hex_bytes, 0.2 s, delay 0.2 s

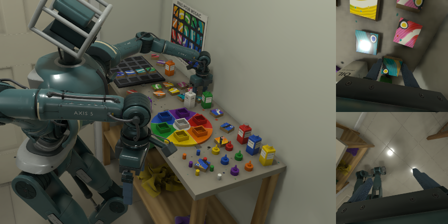R -39 623 661, 0 100 0, -17 0 -99, 110. L 223 900 1610, 0 100 1, 84 0 54, 52. Base. Camera 923, 4 53 85, 100 -7 0

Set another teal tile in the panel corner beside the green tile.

8008008008008008000007FF8007D2800800800A4F800800800
